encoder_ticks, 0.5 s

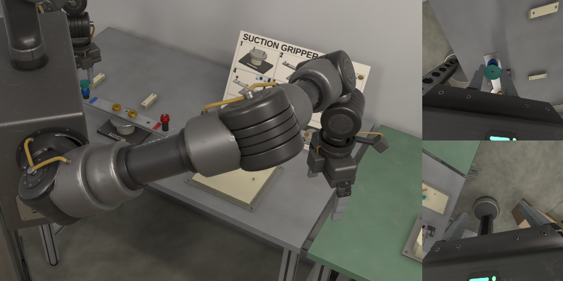R joints 126 25 -126 89 -72 32 148, 574 -267 418, 0 0 -100, 0 -100 0, 110. L joints 80 108 -116 119 -58 -13 -155, 169 590 136, 0 0 -100, 95 32 -1, 34. Torso joints 941. Base. Camera 104 -1017 1311, 22 71 -67, 96 -26 3
3479,2336,612,3057,1233,2416,3736,110,2963,3280,734,3405,1390,1898,286,34,941,0,0,2048

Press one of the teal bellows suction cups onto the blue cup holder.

3478,2335,612,3057,1233,2416,3737,110,2963,3280,741,3405,1383,1902,288,46,941,0,0,2048
